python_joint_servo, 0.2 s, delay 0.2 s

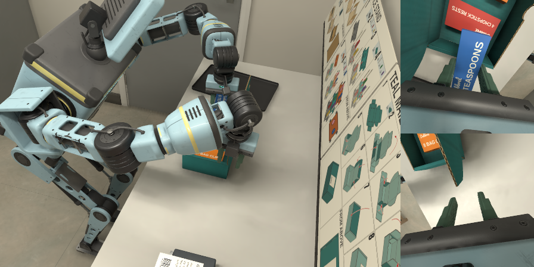R joints 140 23 -86 52 104 -108 -56, 637 -206 183, -9 11 -99, 100 -2 -9, 42. L joints 143 27 -99 91 107 -90 -21, 543 116 109, 0 1 -100, -99 -11 0, 44. Torso joints 296. Base. Camera 702 -869 893, -17 71 -68, 96 26 4
right.servo_j([2.441, 0.398, -1.509, 0.912, 1.821, -1.878, -0.969])
right.gripper.move(0.042)
left.servo_j([2.499, 0.466, -1.720, 1.584, 1.864, -1.579, -0.367])
left.gripper.move(0.044)
torso.move(0.296)
base.move(0.000, 0.000, 0.000)

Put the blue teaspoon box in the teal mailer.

right.servo_j([2.440, 0.399, -1.509, 0.914, 1.821, -1.876, -0.968])
left.servo_j([2.466, 0.198, -1.697, 1.402, 1.871, -1.568, -0.395])
left.gripper.move(0.033)
torso.move(0.297)
